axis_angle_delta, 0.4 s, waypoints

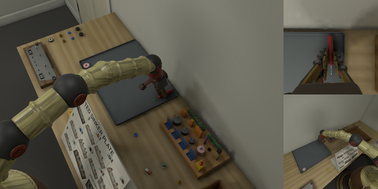R 771 448 29, 25 10 -96, 34 -94 -1, 15. Base. Camera 491 -356 1196, 12 57 -81, 98 -22 -1

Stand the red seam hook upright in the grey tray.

position: -1.5 0.5 2.9; rotation: -0.63 0.04 0.78 22.6; gripper: 0.6
base: 0.0 0.0 0.0
